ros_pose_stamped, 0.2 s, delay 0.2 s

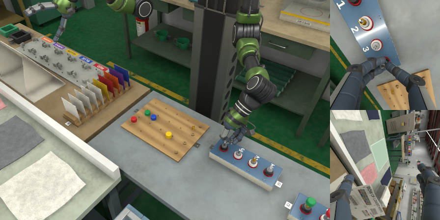R 649 -363 402, 87 -22 -44, 43 -11 90, 126, tips 0 -75 146, 12 74 147, -12 74 147. L 472 409 106, 0 -1 -100, 88 -48 0, 0, tips 0 9 145, 12 -7 146, -12 -10 146. Base. Camera 1138 626 897, -56 -45 -69, -61 79 -1
right_pose: {position: {x: 0.6485, y: -0.3626, z: 0.4019}, orientation: {x: 0.668, y: 0.522, z: 0.326, w: 0.417}}
right_gripper: {position: 0.1261}
right_thumb: {thumb_x: 0.0000, thumb_y: -0.0749, thumb_z: 0.1456}
right_index: {index_x: 0.0115, index_y: 0.0737, index_z: 0.1467}
right_middle: {middle_x: -0.0115, middle_y: 0.0737, middle_z: 0.1467}
left_pose: {position: {x: 0.4724, y: 0.4088, z: 0.1061}, orientation: {x: 0.859, y: 0.511, z: -0.001, w: 0.002}}
left_gripper: {position: 0.0001}
left_thumb: {thumb_x: 0.0000, thumb_y: 0.0086, thumb_z: 0.1451}
left_index: {index_x: 0.0115, index_y: -0.0072, index_z: 0.1461}
left_middle: {middle_x: -0.0115, middle_y: -0.0101, middle_z: 0.1465}
base: {forward: 0.0000, left: 0.0000, turn_left: 0.000}

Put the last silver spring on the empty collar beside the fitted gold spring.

right_pose: {position: {x: 0.6485, y: -0.3627, z: 0.4019}, orientation: {x: 0.668, y: 0.522, z: 0.326, w: 0.417}}
right_index: {index_x: 0.0115, index_y: 0.0736, index_z: 0.1468}
right_middle: {middle_x: -0.0115, middle_y: 0.0736, middle_z: 0.1468}
left_pose: {position: {x: 0.4654, y: 0.4436, z: 0.1049}, orientation: {x: 0.859, y: 0.512, z: -0.002, w: 0.000}}
left_gripper: {position: 0.0000}
left_thumb: {thumb_x: 0.0000, thumb_y: 0.0051, thumb_z: 0.1438}
left_index: {index_x: 0.0115, index_y: -0.0063, index_z: 0.1462}
left_middle: {middle_x: -0.0115, middle_y: -0.0058, middle_z: 0.1447}
